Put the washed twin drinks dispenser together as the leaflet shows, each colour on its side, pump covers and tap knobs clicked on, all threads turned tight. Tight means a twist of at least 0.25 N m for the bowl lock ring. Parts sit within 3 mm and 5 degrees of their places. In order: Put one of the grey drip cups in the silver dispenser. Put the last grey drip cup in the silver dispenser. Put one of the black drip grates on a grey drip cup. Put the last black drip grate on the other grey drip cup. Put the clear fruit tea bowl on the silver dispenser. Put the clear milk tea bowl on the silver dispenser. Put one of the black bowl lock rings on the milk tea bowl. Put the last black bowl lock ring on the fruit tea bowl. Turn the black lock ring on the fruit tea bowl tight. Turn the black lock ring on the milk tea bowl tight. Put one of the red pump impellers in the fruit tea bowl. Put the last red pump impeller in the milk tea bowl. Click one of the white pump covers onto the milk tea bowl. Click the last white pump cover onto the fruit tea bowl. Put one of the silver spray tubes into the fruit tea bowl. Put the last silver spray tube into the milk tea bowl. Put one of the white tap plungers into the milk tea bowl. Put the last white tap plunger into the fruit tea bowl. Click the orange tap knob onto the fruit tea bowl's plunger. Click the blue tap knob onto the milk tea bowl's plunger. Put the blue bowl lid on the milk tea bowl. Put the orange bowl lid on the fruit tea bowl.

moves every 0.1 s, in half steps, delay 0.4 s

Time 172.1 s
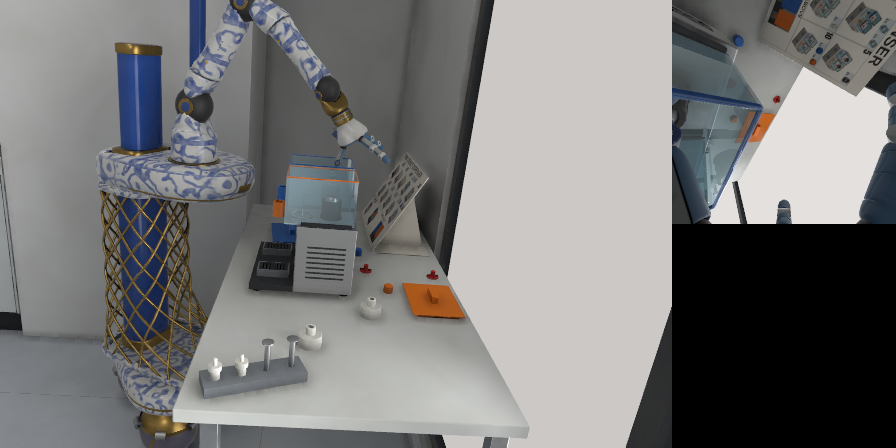C519 R536580628557582501582443499142t500393628i595555629m404556628e439479643

Rt500487489
Rt500487489
R494504497t500486488
R489504491t500486488
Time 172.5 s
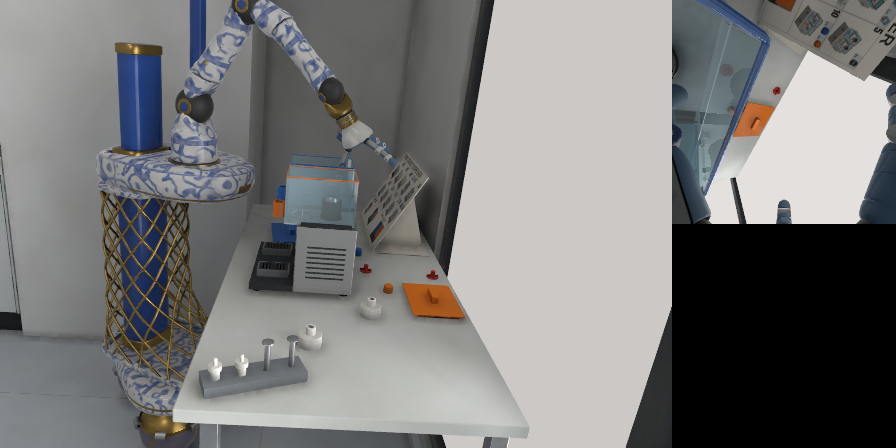C519 R537580621559581501581441501142t500396629i595555629m404556628e439480639

R485504487
R475504485t500486487
R468504490
R460506499t500486487
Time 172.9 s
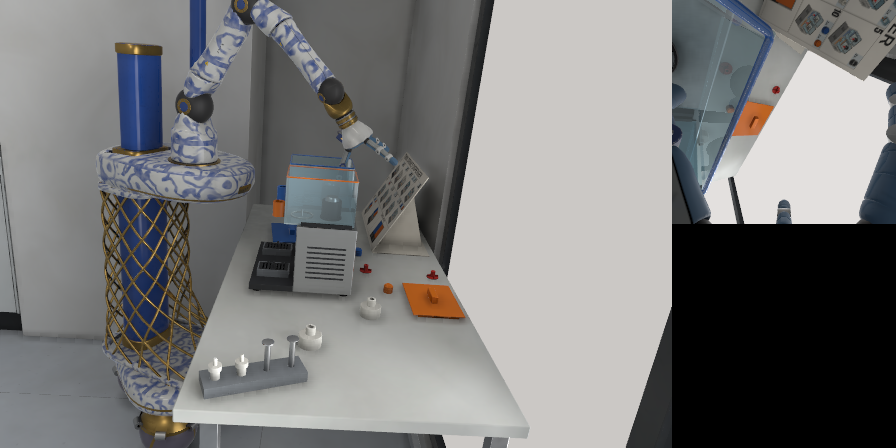C519 R537580620559581501581441502142t500394629i595555629m404556628e439480638

R457504511t500487488
R463504522
R470504529
R484502538
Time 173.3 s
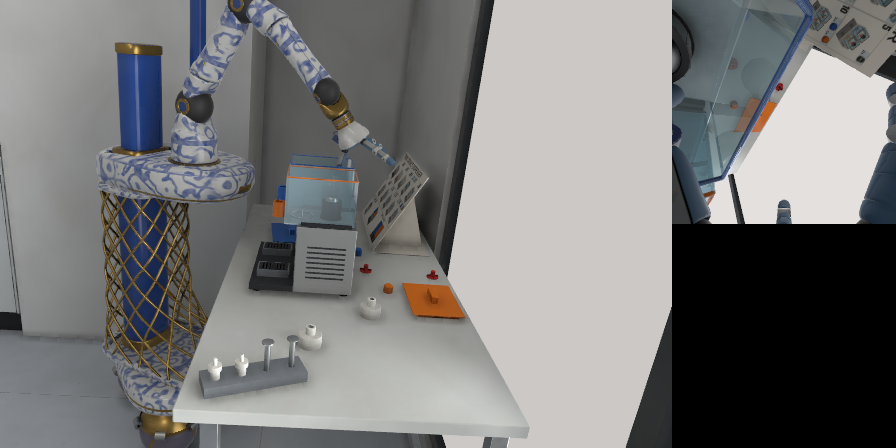C519 R533580616559581501580441504142t500392627i595555629m404556628e435478636

R496502542
R511502543t500491490
R525502537t500492491
R538500528
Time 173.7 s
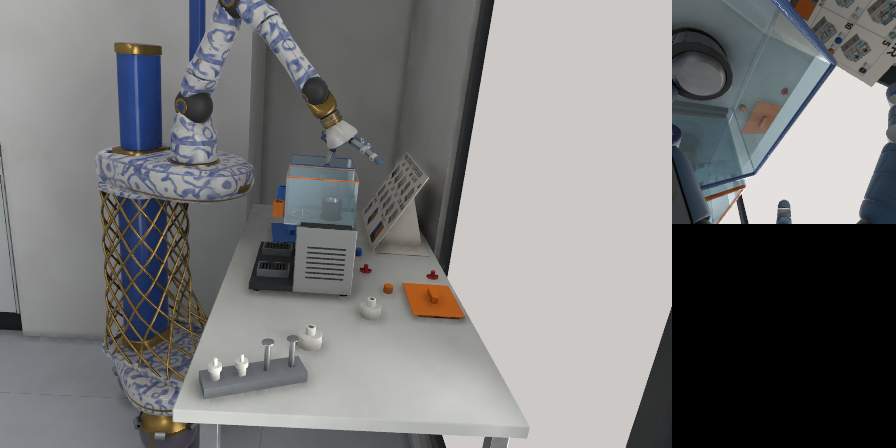C519 R525581620558581501581442504142t500389626i595555629m404556628e430476637

R546500516
R548500501t500493492
R544500485
R539500468t500494492
